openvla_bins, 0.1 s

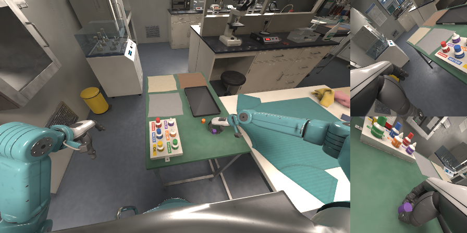R 240 90 718, 0 64 76, -82 -44 37, 16, tips 15 30 125, 21 62 126, 4 60 126. L -298 95 450, 0 64 77, 14 76 -64, 96, tips 15 12 123, 21 -106 124, 4 -106 125. Base. Head -8 50. Camera 1426, 0 -64 -77

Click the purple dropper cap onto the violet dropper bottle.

128 128 128 128 128 128 2 128 128 128 128 128 128 128 128 128 128 128 128 128 128 128 255 128 128 128 128 128 128 128 128 128 128 128 128 128 128
